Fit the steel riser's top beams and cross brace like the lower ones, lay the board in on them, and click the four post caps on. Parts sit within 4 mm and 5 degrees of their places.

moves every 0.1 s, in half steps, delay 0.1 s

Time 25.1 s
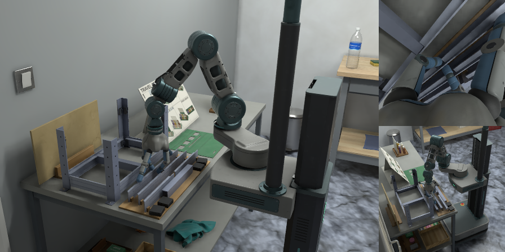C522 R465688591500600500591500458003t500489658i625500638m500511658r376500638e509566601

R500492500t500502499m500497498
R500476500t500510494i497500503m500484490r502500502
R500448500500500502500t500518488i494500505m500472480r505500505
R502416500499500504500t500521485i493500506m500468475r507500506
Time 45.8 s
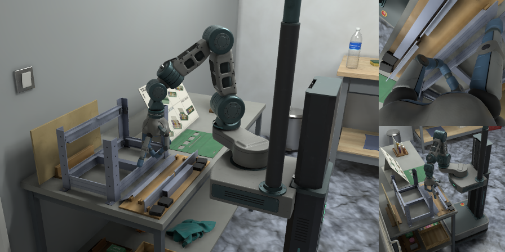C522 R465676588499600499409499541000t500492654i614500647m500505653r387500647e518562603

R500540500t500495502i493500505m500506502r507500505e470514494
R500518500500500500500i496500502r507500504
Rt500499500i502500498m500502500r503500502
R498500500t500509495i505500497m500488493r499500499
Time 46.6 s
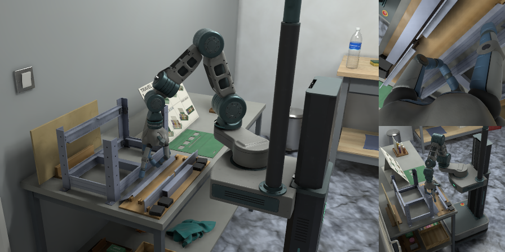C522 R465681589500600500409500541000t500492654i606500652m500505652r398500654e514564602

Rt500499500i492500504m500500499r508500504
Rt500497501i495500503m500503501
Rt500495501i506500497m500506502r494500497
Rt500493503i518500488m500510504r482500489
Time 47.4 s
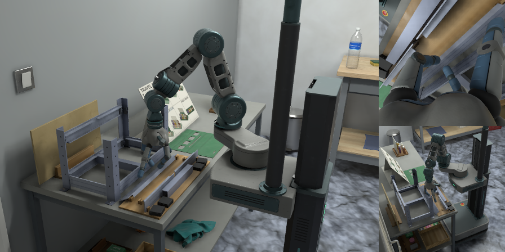C522 R465681589500600500409500541018t500481658i619500643m500518657r380500642e514564602

Rt500497500i506500495m500503501
Rt500498500
Rm500502500
hold
hold
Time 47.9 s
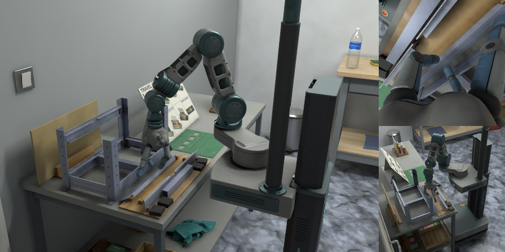C522 R465681589500600500409500541022t500480658i624500639m500520658r376500638e514564602

R504510497499500496500
R507518496496500493500
R511526496496500489500
R513528495495500487500
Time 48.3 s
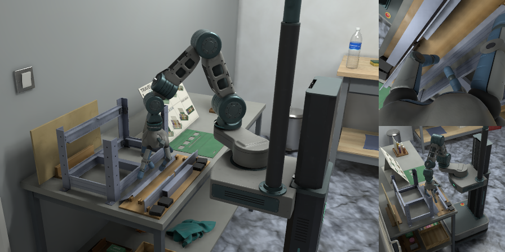C522 R467685588505600498409505541022t500480658i624500638m500520658r376500638e510566601

R509526496496500491500
R505520497497500495500
R505512497497500495500
R507510496496500493500
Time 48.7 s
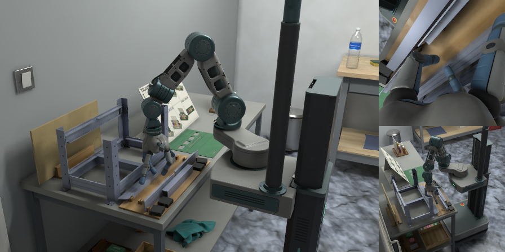C522 R469689587511599495410512541021t500480658i624500638m500519657r376500638e505568601

R509508496493500487500
R513506495493500485500
R513502493492500483500
R515500493492500483500
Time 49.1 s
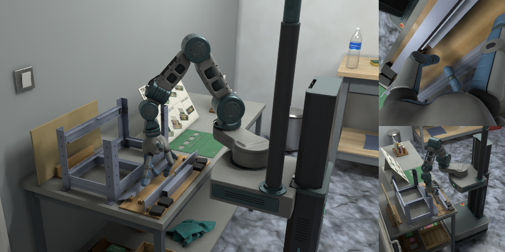C522 R471690586520597491411522540021t500479658i624500638m500520657r376500638e501570602

R511500496493500487500
R508500498496500491500
R504500499
R502500498499500496500
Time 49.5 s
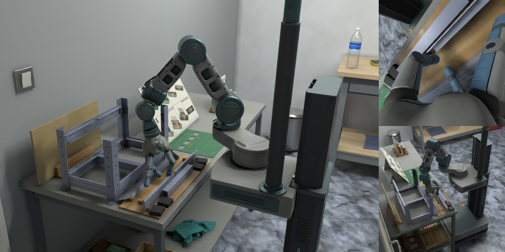C522 R473690585527595488413530539022t500480658i624500638m500520657r376500638e499571603

R502500500
hold
hold
hold
R498494500501500504500
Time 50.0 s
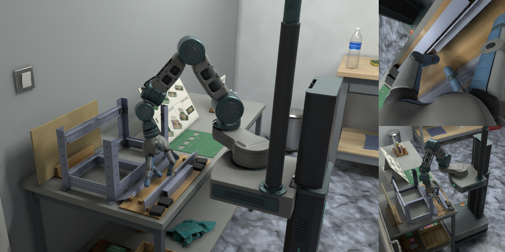C522 R473690585528595487413531539022t500480658i624500638m500520657r376500638e498571603

R496486501504500509500
R493480504508500519500
R485480507511500526500
R474486511514500530500
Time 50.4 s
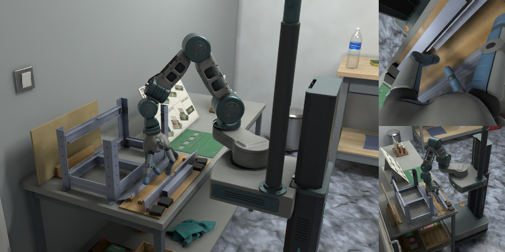C522 R471687586516598492410518541022t500480658i624500638m500520657r376500638e506567602

R468498513514500528500
R474510511511500522500
R483518508508500517500
R493520504504500511500
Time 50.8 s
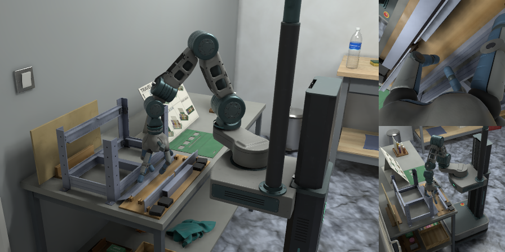C522 R465688589500600500409500542022t500480658i624500638m500520657r376500638e509566600

R498518500
R504516499
R506512499
R509510496
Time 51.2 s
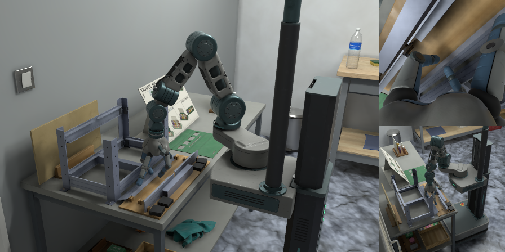C522 R465691589497600501409496542022t500480658i624500638m500520657r376500638e508567599

R513510495m500500501
R515510495499498494500
R517510492496498493500
R515510493496500493500m500496500
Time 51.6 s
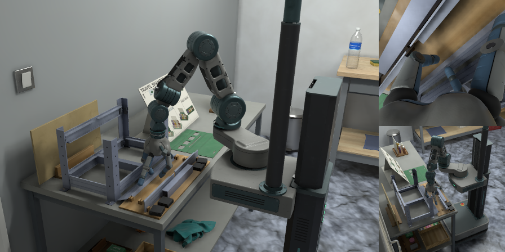C522 R466690588496600501409496541026t500480658i624500638m500525658r376500638e509566599

R515512495m500493499
R515512495498498492500
Rm500490498
Rm500488497
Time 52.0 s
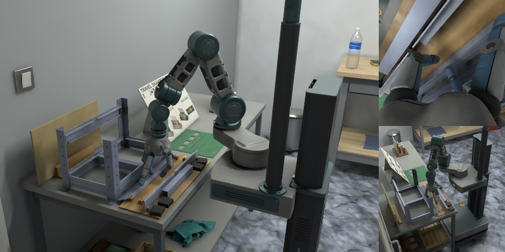C522 R467690588497600501409496541029t500480658i624500638m500527660r376500638e509566599

Rm500486496
Rm500485496
Rm500483495
Rm500482494
R513514495m500481493
Rm500481493
R515512495m500480492
R515510495m500479492
R515508495m500478491
R515508495496500491500m500477490
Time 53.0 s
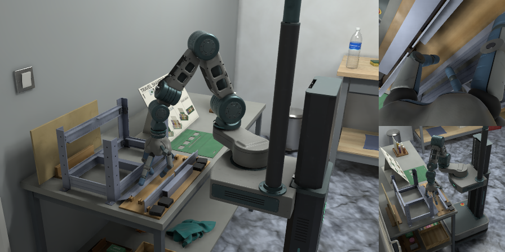C522 R467690588497600501409496541026t500480658i624500638m500525660r376500638e509566599

R517508494m500477490
R519508494m500477489
R519508494498498490500m500476489
R519508494m500476488
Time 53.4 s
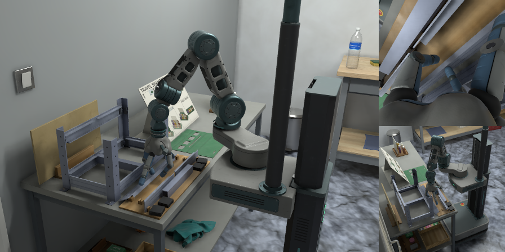C522 R467690587497600501409497542025t500480658i624500638m500524659r376500638e510566599

Rm500475488
R519510494m500475488
Rm500475488
Rm500474487
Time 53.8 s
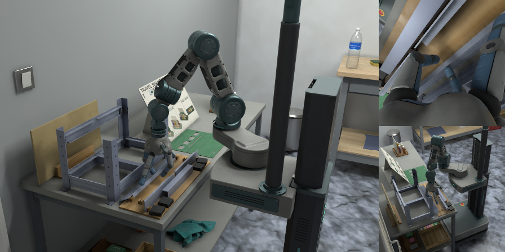C522 R468689587498600501409498542024t500480658i624500638m500523659r376500638e510566599

hold
Rm500474486
Rm500473486
hold
Rm500507505
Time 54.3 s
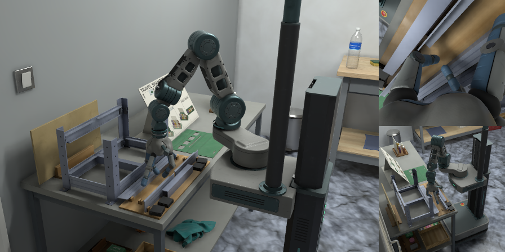C522 R470691586501600500409501541000t500480658i624500638m500499646r376500638e509566599

Rm500519510
Rm500520510
R500496500
R502480500
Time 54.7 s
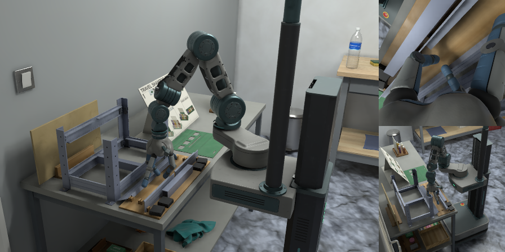C522 R470690586502600500409502541019t500480658i624500638m500517656r376500638e509566599

R498462500500492502500m500503501
R485446507501472506500
R468438515504454509500
R446442523506440507500
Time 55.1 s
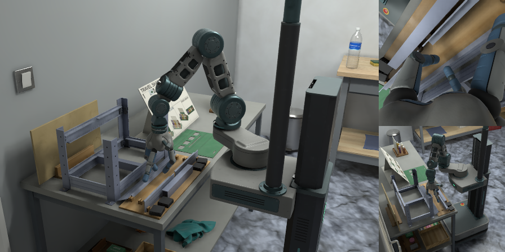C522 R468682587499600500404499528021t500480658i624500638m500520657r376500638e517563602

R429456531505432503500
R410480539501432496500
R410496539498440492500
R431502530499456494500
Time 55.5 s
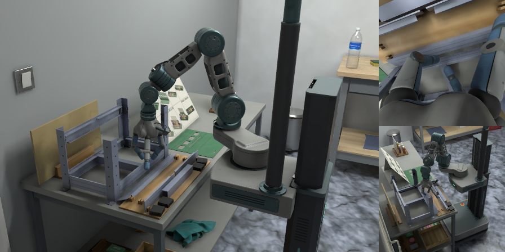C522 R452674595498600501402498481021t500480658i624500638m500520657r376500638e508566603

R457500519500474498500
R481498508500488500500
hold
hold
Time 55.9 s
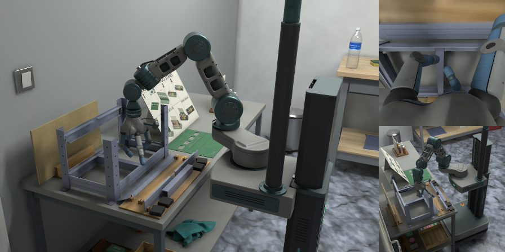C522 R444674598501600499407500464021t500480658i624500638m500520657r376500638e503568604

hold
hold
Rt500499500m500502501
Rt500486504i495500504m500515505r505500504
Rt500462507i484500512m500540508r516500512
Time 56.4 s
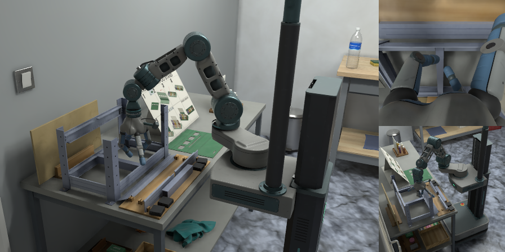C522 R444674598500600500406500465023t500479658i624500639m500521658r376500638e503568604

Rt500442502i475500516m500560502r525500516
Rt500446496i475500514m500559495r525500514
Rt500464493i483500509r517500509
Rt500483495
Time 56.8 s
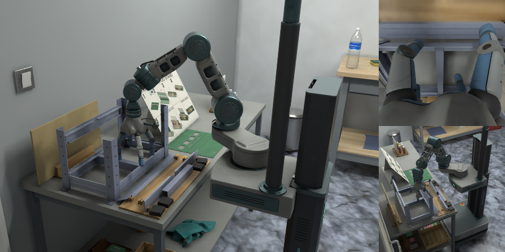C522 R444674598500600500406500465145t500417661i599500655m500581661r401500655e503568604

hold
hold
R500510500t500508500i491500500m500492500r509500500
R500520500t500512500i488500500m500488500r512500500
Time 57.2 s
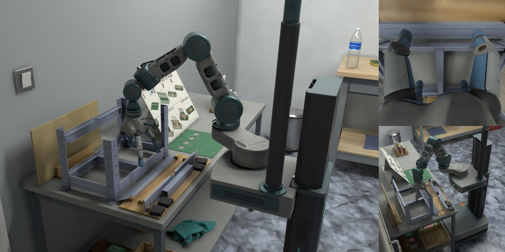C522 R444675598500600500406500465160t500409658i592500658m500591658r408500658e503568604

R500526500t500511500i489500500m500489500r511500500
R500528500t500511499i489500499m500490499r511500499
R500528500t500511500i489500500m500489500r511500500
R500528500t500511500i489500500m500489500r511500500
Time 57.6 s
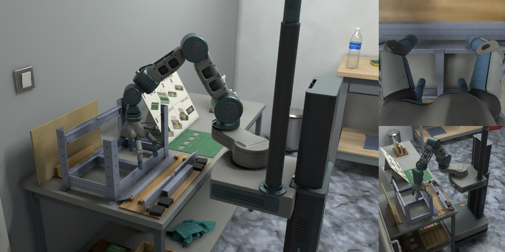C522 R444680598500600500406500465136t500423658i578500658m500578658r421500658e500570603

R500524500t500511500i488500500m500489500r512500500e490514502
R502522500t500504500i496500500m500496500r505500500
R500520500t500504500i496500500m500496500r504500500
R500520500i497500500m500497500r503500500
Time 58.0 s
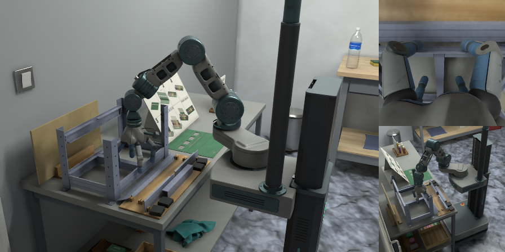C522 R444686598500600500406500465115t500434658i568500658m500568658r432500658e498572604

R500516500t500510500i486500500m500486500r514500500
R500512502t500503500i496500500m500496500r505500500
R500508500t500498500i501500500m500501500r499500500
R500504500
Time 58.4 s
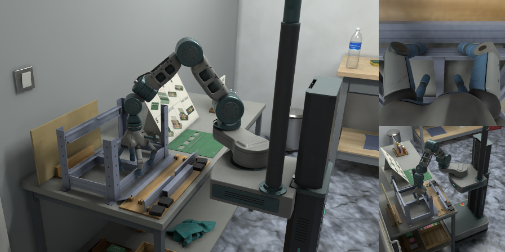C522 R444688598500600500406500465104t500438658i561500658m500562658r439500658e496573603

hold
R500500500
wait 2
R500502500
R500506500
